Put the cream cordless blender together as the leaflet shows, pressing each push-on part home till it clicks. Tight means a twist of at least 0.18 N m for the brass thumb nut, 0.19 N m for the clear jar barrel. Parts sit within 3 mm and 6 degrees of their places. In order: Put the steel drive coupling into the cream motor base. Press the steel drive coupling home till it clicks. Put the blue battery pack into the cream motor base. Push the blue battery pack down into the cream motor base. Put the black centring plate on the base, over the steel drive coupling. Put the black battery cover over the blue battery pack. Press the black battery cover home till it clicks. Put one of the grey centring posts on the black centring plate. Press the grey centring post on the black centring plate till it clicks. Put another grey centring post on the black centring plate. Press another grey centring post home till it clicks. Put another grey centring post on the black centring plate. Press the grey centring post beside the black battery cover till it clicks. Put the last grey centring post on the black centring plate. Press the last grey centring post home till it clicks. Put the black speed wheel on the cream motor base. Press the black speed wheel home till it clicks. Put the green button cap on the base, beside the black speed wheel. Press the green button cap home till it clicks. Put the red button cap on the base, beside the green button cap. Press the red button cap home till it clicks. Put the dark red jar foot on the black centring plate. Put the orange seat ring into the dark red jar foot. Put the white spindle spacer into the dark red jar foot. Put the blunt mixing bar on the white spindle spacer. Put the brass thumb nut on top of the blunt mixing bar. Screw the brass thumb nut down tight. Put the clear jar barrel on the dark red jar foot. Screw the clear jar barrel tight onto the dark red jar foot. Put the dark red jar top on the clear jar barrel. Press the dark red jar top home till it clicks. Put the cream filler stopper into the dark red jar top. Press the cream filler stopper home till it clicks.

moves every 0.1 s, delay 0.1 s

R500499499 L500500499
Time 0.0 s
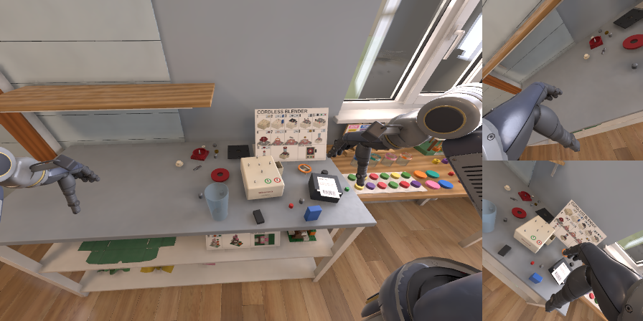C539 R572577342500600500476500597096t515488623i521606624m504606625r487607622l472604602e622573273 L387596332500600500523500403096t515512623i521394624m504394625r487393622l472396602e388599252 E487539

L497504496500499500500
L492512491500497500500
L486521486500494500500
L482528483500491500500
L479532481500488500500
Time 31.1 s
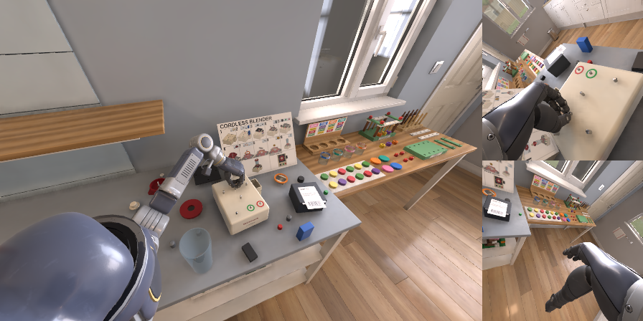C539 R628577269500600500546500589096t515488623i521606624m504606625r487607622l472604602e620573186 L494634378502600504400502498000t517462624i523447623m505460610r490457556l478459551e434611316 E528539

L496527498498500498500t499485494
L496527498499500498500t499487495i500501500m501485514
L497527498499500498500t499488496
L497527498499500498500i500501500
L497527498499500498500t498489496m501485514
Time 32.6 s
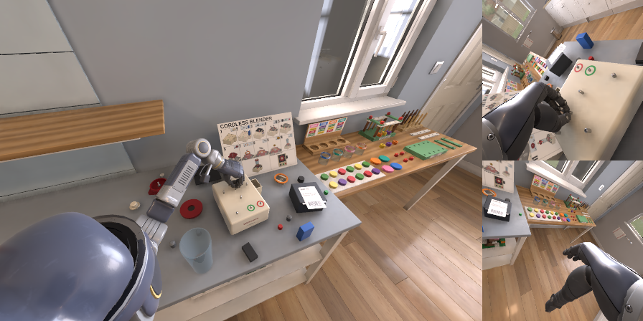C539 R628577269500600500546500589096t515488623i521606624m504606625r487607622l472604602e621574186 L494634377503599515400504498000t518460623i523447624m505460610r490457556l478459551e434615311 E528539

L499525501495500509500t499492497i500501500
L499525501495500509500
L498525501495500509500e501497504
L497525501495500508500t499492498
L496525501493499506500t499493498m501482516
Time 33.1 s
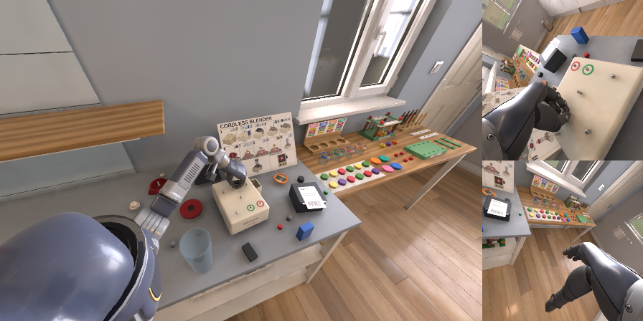C539 R628577269500600500546500589096t515488623i521606624m504606625r487607622l472604602e620573186 L494635377491599514400491498000t518459623i522448623m505462608r490457556l478459551e434612316 E528539

L496525502492499505500i500499500
L495525503492499504500t499494498
L494525502491499504500t498501500i501496501m501479516
L494525502491498504500t498499499i501497501m501480516r500501502l501501502
L494525502491498504500t499496499i501499501
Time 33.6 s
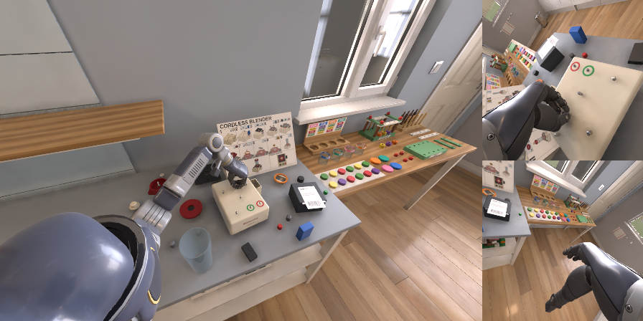C539 R628577269500600500546500589096t515488623i521606624m504606625r487607622l472604602e620573186 L494635377485599507401485498000t517460624i522446624m505463608r490457556l478459551e435608320 E528539

L493525502491499503500t499493498i500502500m501481517
L492525501491499501500t499489497i499504499m501482516r500499500l500499500
L491525501492498500500t499491497i499502499r500499499l500499499
L492525500492498500500t499494498m501480517r500499498
L492526500491499499500t498496499i501498501r500500499
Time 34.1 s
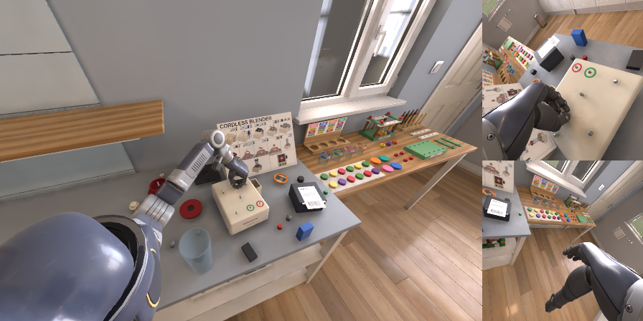C539 R628577269500600500546500589096t515488623i521606624m504606625r487607622l472604602e620573186 L494635378485599499401485498000t517460624i523447624m505463608r490458558l478459552e437606322 E528539

L492526499491499499500t498498499m501479517r500500501l501500501
L492526499493499498500i501498501r500501502l501501502
L492526499494499497500t498499499r500501503
L492526498495499496500t498499500i500499500l500501502
L493526498495500496500r500501502l500501502
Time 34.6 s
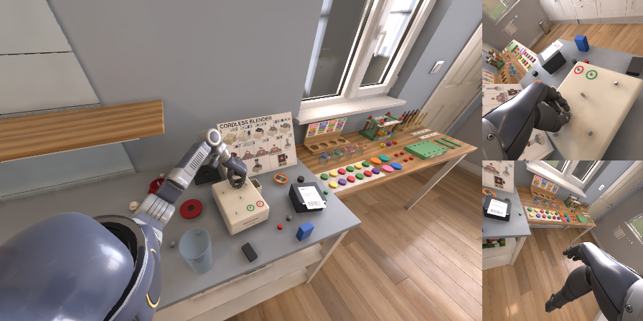C539 R628577269500600500546500589096t515488623i521606624m504606625r487607622l472604602e620573186 L494634378492599492400492498000t517461624i524445625m505464607r490458559l479459553e437606322 E528539

L493526498495500497500t498497500
L492526498495500496500
L493526498495500496500t498498499
L493527498496499496500t498499499r500500501
L494527499496499496500l501500501
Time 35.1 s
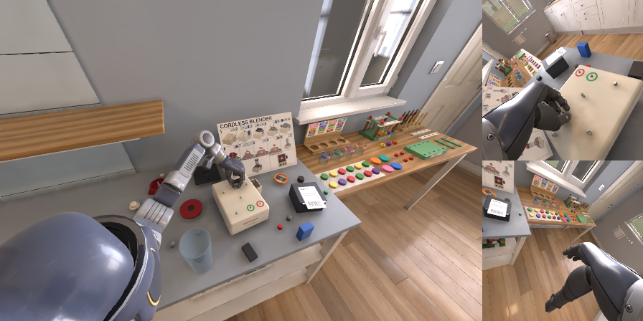C539 R628577269500600500546500589096t515488623i521606624m504606625r487607622l472604602e620573186 L494634378504600492400504499000t517461624i524444625m505463608r490459561l478460555e436608320 E528539

L494527500496500496500t498500500i500499500m502479518r500500502
L495527500497500496500
L495527500497500496500t499498499
L496527500498499497500t499498499i500501500m502479517
L497527500499499499500i500501500r500500499
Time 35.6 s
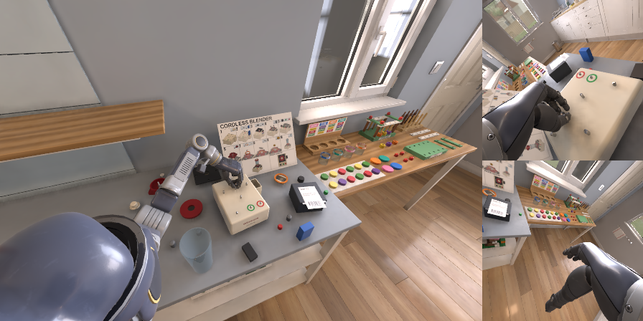C539 R628577269500600500546500589096t515488623i521606624m504606625r487607622l472604602e621573186 L493634377515599494401515499000t516461624i524444625m504463608r490459563l479461556e436611317 E528539

L498527500500499500500t499496499i500502500m502480517
L499527501500499500500t499495498m502481516r500500497l500499498
L499526502500499500500t499495499
L499526502500500500500t499497499r500500497l500499498
L500526502498500503500t499499500i500499500r500499499
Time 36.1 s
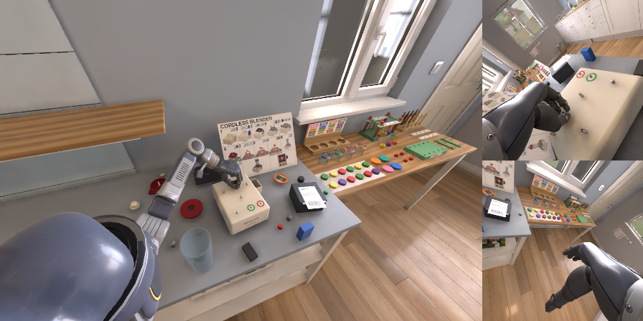C539 R628577269500600500546500589096t515488623i521606624m504606625r487607622l472604602e621573186 L493634377520598501402520498000t517460623i524446625m505462608r490459560l479460555e435615313 E528539

L501525503496500507500m502481516
L501525503496500509500t498500500r500500501l500500501
L501526503496500509500r500501502l500501502
L501526502496500508500t498501500i500499500m502480516r500501502e500498503
L500526502496500508500m502480517r500500502l501501502
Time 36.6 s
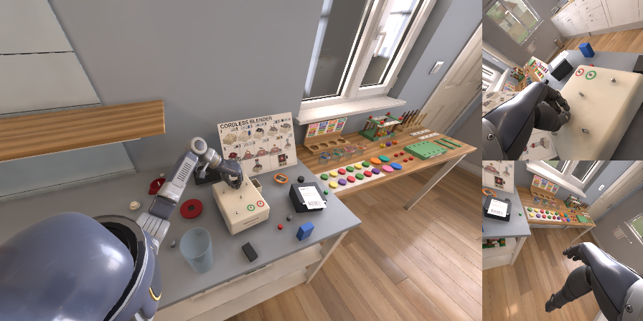C539 R628577269500600500546500589096t515488623i521606624m504606625r487607622l472604602e621573186 L493635377512599504401512498000t517460624i524445625m505462608r490459560l478460555e435614314 E528539

L499526501495500508500
L499526501495500508500t499499500
Lt499497499i500501500m502480517
Lr500500499l500499499
hold
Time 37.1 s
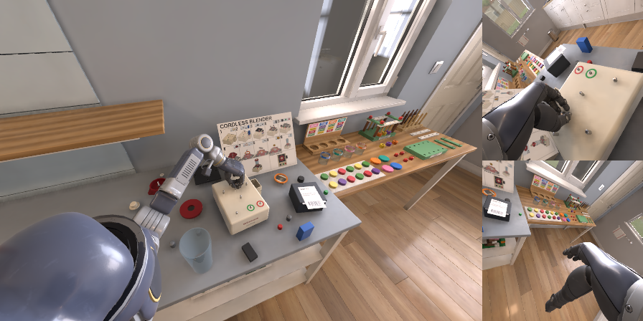C539 R628577269500600500546500589096t515488623i521606624m504606625r487607622l472604602e620573186 L494634378503600503400503498000t517462624i524444625m504463608r490459562l479461557e435611316 E528539

Lt499498499m502479517
L496525499
L497520499t498499500i500499500r500500501
L497515500t499498500i499500500
L497511500496500502500t499496499i500501500m502480516r499500500
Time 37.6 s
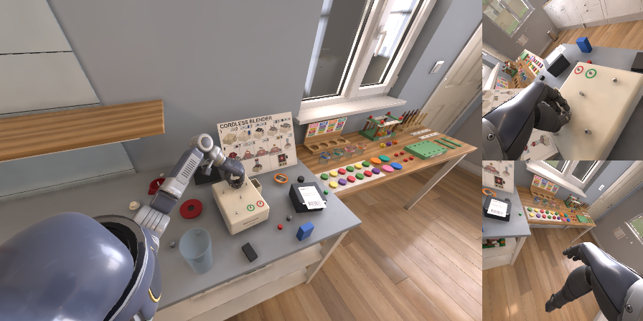C539 R628577269500600500546500589096t515488623i521606624m504606625r487607622l472604602e621573185 L494634377502600503400502498000t517461624i523444625m505462609r490459562l479460556e435611316 E528539

L498506499t499497499i500501500
L499502499t498499499
L500498499t498500500
L501495499t498503500i500499500
L501493498t498505501i500498500m501488508r500501503l500502503
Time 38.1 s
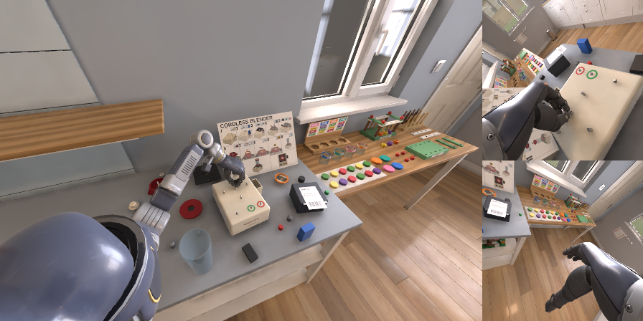C539 R628576269500600500546500589096t515488623i521606624m504606625r487607622l472604602e621573184 L493631376501600500400501498000t517459623i523445625m506452619r490459562l479460556e435609316 E528539

L501495498m501488507
Lm500494504
L499500499m500497502r500500502l501500502
hold
R499499499 L500498499t500506500i500493500m500493500
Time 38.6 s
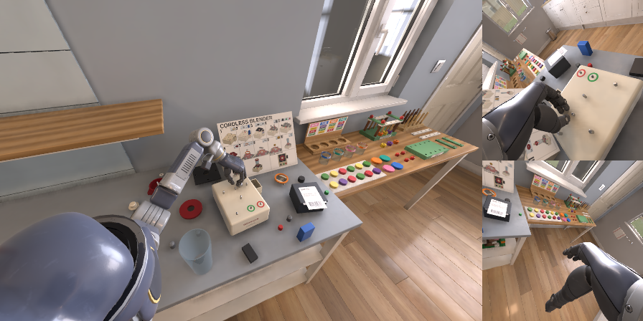C539 R628576268500600500546500589096t515488623i521606624m504606625r487607622l472604602e621573184 L494630376501600500400501498006t515463624i523443625m506441626r490460565l479462559e435609317 E528539

L500495499t500515500i500485500m500482499
L500492500501500500500t500518500i500482500m500480498
L502492502m500489499
L505494503
L508496505m500501500
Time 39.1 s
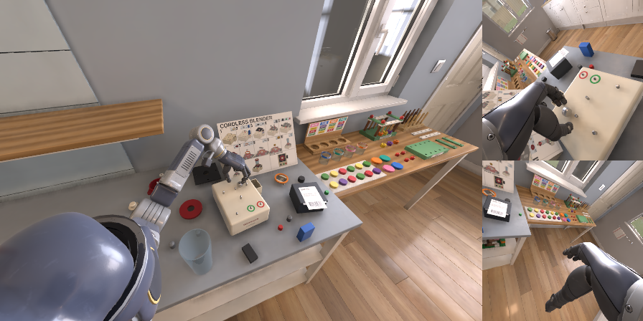C539 R628576268500600500546500589096t515488623i521606624m504606625r487607622l472604602e621573184 L495626376500600500400500498043t515481624i523425625m506422625r490460566l479461560e435607318 E528539

L508497506m500501500
L507498505
L504500503
R499500499 L502500501
hold
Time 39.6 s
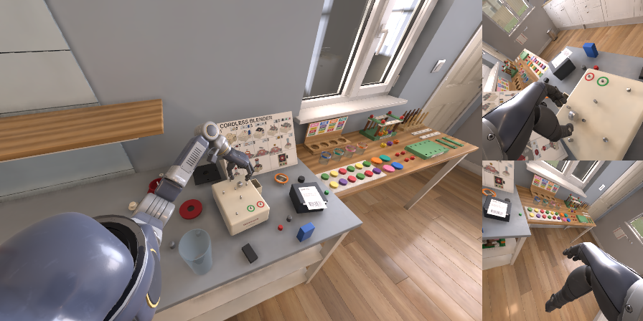C539 R628576268500600500546500589096t515488623i521606624m504606625r487607622l472604602e621573183 L498626379500600500400500498044t515483624i523424625m506423625r490460566l479461560e438605321 E528539

L499500499
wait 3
Lt500502501i500497501m500502500
Lt500509501i498489502m499515492
Lt500519501i495479501m499526477
Lt500525499i494476498m500528459
